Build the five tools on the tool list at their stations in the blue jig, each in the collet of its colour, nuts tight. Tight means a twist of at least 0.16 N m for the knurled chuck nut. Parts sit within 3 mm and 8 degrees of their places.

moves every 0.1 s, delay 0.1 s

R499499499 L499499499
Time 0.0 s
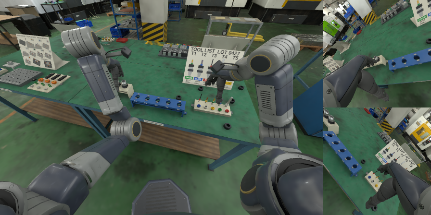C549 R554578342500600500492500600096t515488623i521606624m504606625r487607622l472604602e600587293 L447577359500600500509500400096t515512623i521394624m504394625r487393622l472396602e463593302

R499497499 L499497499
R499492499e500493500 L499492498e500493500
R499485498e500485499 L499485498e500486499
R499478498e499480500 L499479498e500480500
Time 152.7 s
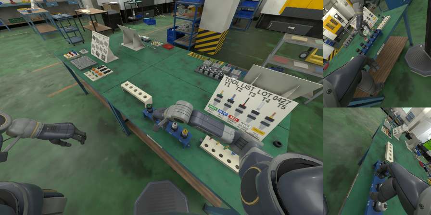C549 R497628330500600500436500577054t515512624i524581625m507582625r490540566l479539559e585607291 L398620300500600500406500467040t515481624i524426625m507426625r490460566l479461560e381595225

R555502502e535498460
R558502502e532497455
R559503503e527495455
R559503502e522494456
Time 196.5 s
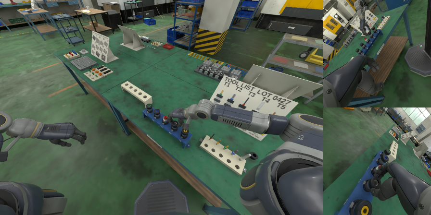C549 R519640338500600500425500566034t514524624i524572625m506573625r490543556l478542551e609575289 L398620301500600500406500467040t515481624i524426625m507426625r490460566l479461560e381595225

R500501499500546500500t504525492i498488497
R500500500500551499500
R500500500499554499500e452538521
R500500500500556499500
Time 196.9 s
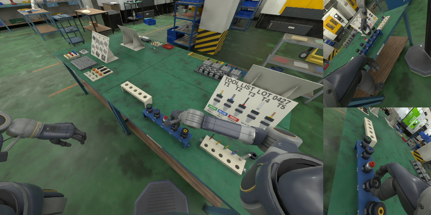C549 R518639339499600500484500599034t515524624i524572625m506573625r490543556l478542551e599595290 L398620301500600500406500467040t515481624i524426625m507426625r490460566l479461560e381595225

R500500500500552499500t504527491e445524522
R501501498500532499500
R501500498500511499500
hold
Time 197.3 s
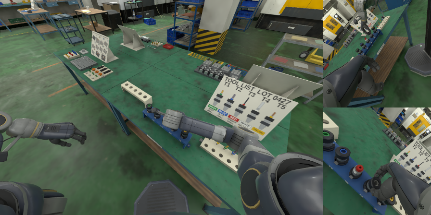C549 R518639339499600501551500586034t515524624i524572625m506573625r490543556l478542551e580605297 L398620301500600500406500467040t515481624i524426625m507426625r490460566l479461560e381595225

hold
R501500499t503521494i498490498m500490496
R501500499499499499500t500507499i499497500m500496499
Rt499499500i500501500m500501500
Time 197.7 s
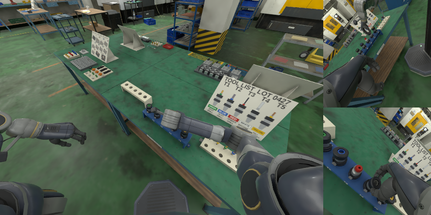C549 R518639338499600501552500585034t515523624i524572625m506573625r490543556l478542551e579605298 L398620301500600500406500467040t515481624i524426625m507426625r490460566l479461560e381595225

R501500499500495500500t499498500i500502500m500502500
R501501499500476500500t500497500i500503500m500503500
R502500499500457500500t500497500i500504500m500504500e545480484
R503499498500448500500t500497500i500502500
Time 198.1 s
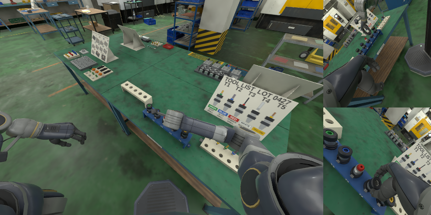C549 R518640338500600500537500593039t515520624i523574625m506575625r490543556l478542551e584604296 L398620300500600500406500467040t515481624i524426625m507426625r490460566l479461560e381595225

R503500498500446501500m500501500e550464479
R502500498500448501500t500498500m500499500r500499502l500499501
R501499498499451501500r500498506l501498505
R501499499499457501500r500499505l500498504
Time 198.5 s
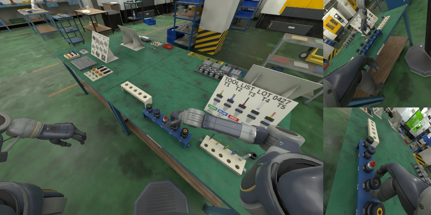C549 R518640338501600500459500591044t515518624i523576625m506577625r490543556l478542551e604588288 L398620301500600500406500467040t515481624i524426625m507426625r490460566l479461560e380595225

R501499501500464501500r500499503
R501499501501468501500r500498503l501498503
R502499500500468501500r500498504
R501498500500467501500r500499503l501499503
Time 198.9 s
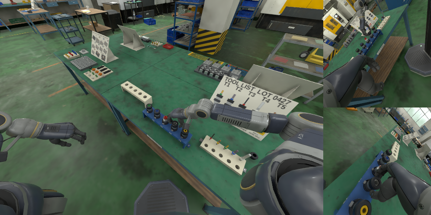C549 R519640338501600500415501553045t515517624i523576625m506577625r490540561l478539555e609572291 L398620301500600500406500467040t515481624i524426625m507426625r490460566l479461560e381595225

R500498500500466501500r500500502e491517506
R500499499500464501500
R500500499500457500500r500501501l500501501
R500500500500449500500r500501501e468505531
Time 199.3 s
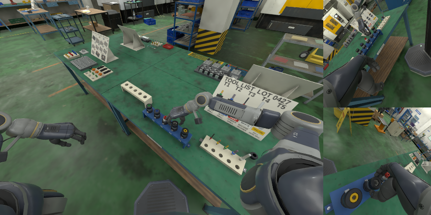C549 R519639339500600500400500504045t515517624i523576625m506577625r490539565l479538558e605576294 L398620300500600500406500467040t515481624i524426625m507426625r490460566l479461560e381595225

R500500500500445500500r500501501
R500499500500445500500l500500501e456491537
R500500499500445500500
R500499500501444499500e451488529
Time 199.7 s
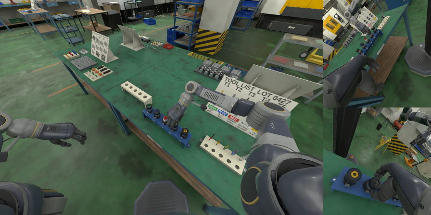C549 R519640339500600499428499430045t515517624i523576625m506577625r490540566l479539559e589576308 L398620300500600500406500467040t515481624i524426625m507426625r490460566l479461560e381595225

R500499499501444499500
R501499499501447499500e456487519
R501500500500466499500
R502500500500488499500
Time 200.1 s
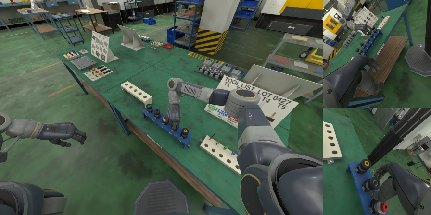C549 R518639338499600500504500400045t515517624i523576625m506577625r490540566l479539560e570571319 L398620300500600500406500467040t515481624i524426625m507426625r490460566l479461560e381595224

hold
hold
hold
hold
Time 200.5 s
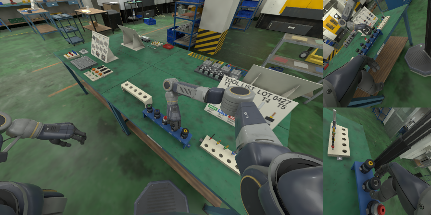C549 R518640339500600499515499401045t515517624i523576625m506577625r490540566l479539560e567571319 L398620300500600500406500467040t515481624i524426625m507426625r490460566l479461560e381595224

R500499499t500505500i500495500m500495500
hold
Rm500495500
Rt500504500i500501500m500498500
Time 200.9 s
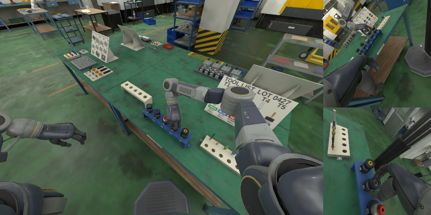C549 R518639339500600499515499401039t515520624i524574625m506573625r490540566l479539560e567571319 L398620300500600500406500467040t515481624i524426625m507426625r490460566l479461560e381595225

Rt501514497i499493499m500493498r500500499l500500499
Rt503531490i498484496m500486495r500500497l501500497
Rt503532489i498482495m500484494
Rr500500497l501501497
R502500499501510500500t503528491i499483496r500500497l501501497
R502500499501533500500t503527492i499484497m499486496e523507492
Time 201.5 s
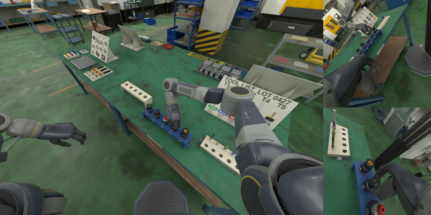C549 R518640339500600499515499401034t515523624i523572625m507572625r490540563l479539557e567571319 L398620300500600500406500467040t515481624i524426625m507426625r490460566l479461560e381595224

R502500499500550500500t504528491i498484496m499485495r500500497l500500498
R503500499500554500500t504529490r500500497l500500498e543512479
R502500499500555501500t504528491l500500498e547510473
R502500498501556501500t504526493i498486497m499487496r500501497l500501498
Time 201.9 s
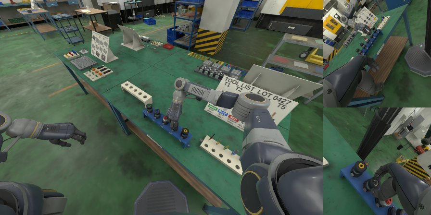C549 R519639339501600500452500412034t514523624i524572625m506571625r490540560l479540554e582575313 L398620300500600500406500467040t515481624i524426625m507426625r490460566l479461560e381595224

R502500498501556500500t504524493i499487497e545506464
R502500498500555500500t504523493m500488496l500501499
R501500498500551501500t504521494i499488497m500489497r499501499l500501499e531497469
R501500498500543501500
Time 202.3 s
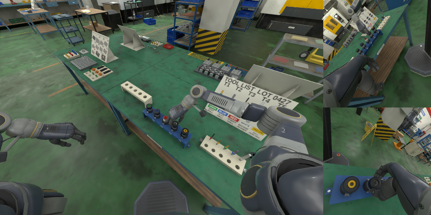C549 R519639339501600500402501479034t514523624i524572625m506571625r490541557l479541552e601577298 L398620300500600500406500467040t515481624i524426625m507426625r490460566l479461560e381595225

R501500498501537500500t504522494r499501499
R501500498501535499500t504523494r500502499
R501501498500533500500e506494494
R501501497500532500500t504524493i498487497m500488496
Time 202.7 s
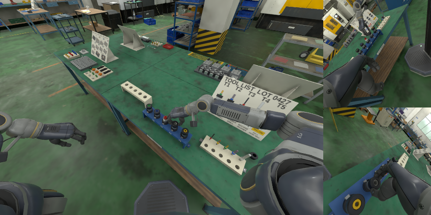C549 R519640339500600500408500539034t515523624i524572625m506571625r490542556l478541551e608572291 L398620300500600500406500467040t515481624i524426625m507426625r490460566l479461560e381595225

R500500497500532500500
R500501497500537499500t504525493
R500500498500543499500i499486497
R499500498500548499500t503526492
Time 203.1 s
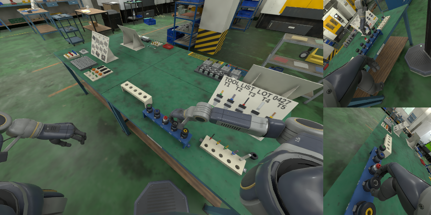C549 R519640338500600499439500580034t515523624i523572625m506571625r490543556l478541551e608580288 L398620300500600500406500467040t515481624i524426625m507426625r490460566l479461560e381595225

R499500498501552499500
R499500499501554499500e450537522
R499500500500555499500
R499500499500545499500t504525493e451520518
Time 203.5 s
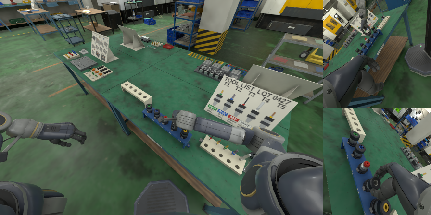C549 R518640339499600500513500599034t515523624i524571625m506571625r490543556l478541551e592599293 L398620301500600500406500467040t515481624i524426625m507426625r490460566l479461560e381595225

R500500498500523499500
R500500498500506499500t505524493i498488497
Rt505523494m500489496
hold
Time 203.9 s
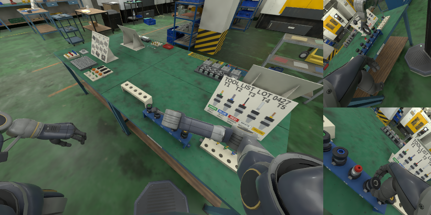C549 R519640338499600500552500585034t514523624i524571625m506571625r490543556l478541551e580605297 L398620301500600500406500467040t515481624i524426625m507426625r490460566l479461560e381595225

Rt502513497i499493498m500494498
Rt499501500i500499500m500499500
R500500499500498500500t499499500i500501500m500501500
R500500499500497500500t499497500i500502500m500502500
R500500499500488500500t500497500i500503500m500504500
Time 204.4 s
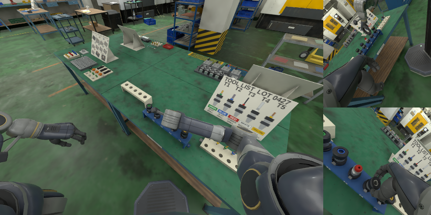C549 R518640338500600500551500586037t515521624i524573625m506572625r490543556l478541551e580605298 L398620300500600500406500467040t515481624i524426625m507426625r490460566l479461560e381595225

R501500499500468500500t500495500i500504500m500505500r500499502l500499501e532485491
R502499499500453500500t500497500m500504500r500498504l500499503
R503499498500447500500i500501500m500502500r500496505e551469479
R502499498500446500500t501500500m500499500r500498506l501499505
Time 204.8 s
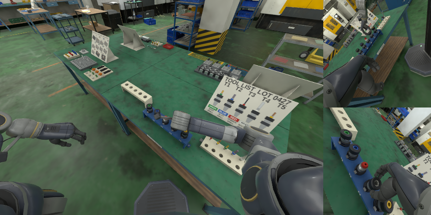C549 R518640338500600500510500599046t514517624i524577625m506577625r490542557l478541552e592599293 L398620300500600500406500467040t515481624i524426625m507426625r490460566l479461560e381595225

R502500499500450501500m500499500r500500504e535457488
R502500500500454501500r500501503l500500503
R501499500500460501500r500500502l500500502
R501498501500466501500r500500502l500500502
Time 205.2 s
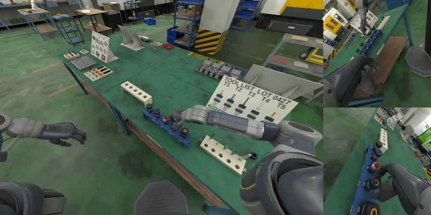C549 R518640338501600499438501578045t515517624i524577625m506577625r490541563l479540557e607580289 L398619301500600500406500467040t515481624i524426625m507426625r490460566l479461560e380595225

R501498501500468501500r500500502
R501499501500468501500
R501499500500467501500l500499501e493516504
R500499499500465501500
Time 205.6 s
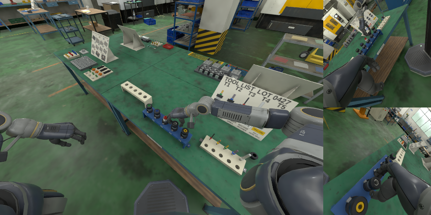C549 R519640339501600500407501538045t515517624i523577625m506577625r490541566l478540559e608569292 L398620301500600500406500467040t515481624i524426625m507426625r490460566l479461560e381595225

R500499499500462500500
R501500500500454500500l501500500
R500500500500447500500e465504533
R499500500500445500500
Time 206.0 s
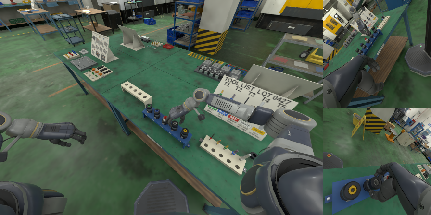C549 R519640339500600500402500478045t515517624i523577625m506577625r490541566l478539560e601577298 L398619301500600500406500467040t515481624i524426625m507426625r490460566l479461560e381595225

R499499500500444500500e453491536
R500499499500444500500
R501499499501445499500e452486527
R501500499501445499500
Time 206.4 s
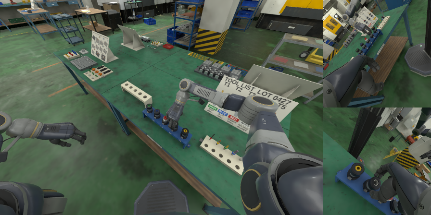C549 R518640339499600499453499412045t515517624i523577625m506577625r490541566l479539559e582575313 L398620300500600500406500467040t515481624i524426625m507426625r490460566l479461560e381595224

R501499500501453499500
R501500500500475499500e478493508
R502500500
hold
